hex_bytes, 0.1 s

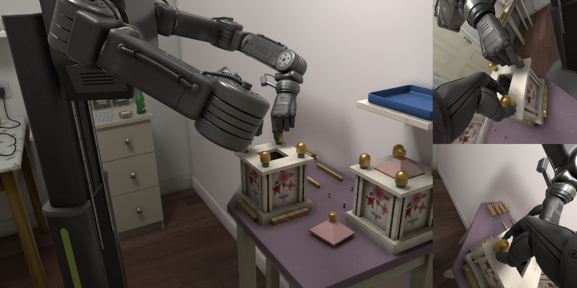R 53 379 930, -1 100 -1, 67 1 74, 11, tips 11 23 104, 13 58 105, 6 36 57, -8 34 52, -18 34 46. L 149 379 973, 0 100 1, 36 -1 93, 11, tips 16 -24 104, 13 -58 105, 5 -36 57, -8 -34 51, -18 -34 46. Base. Camera 555, -2 37 93, 100 6 0

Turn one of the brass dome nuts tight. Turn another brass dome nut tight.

8067FA7FE807800585D9480080080080080080080080080080080080080080080080380480980480058BDCF800800800800800800800800800800800800800800800800800800
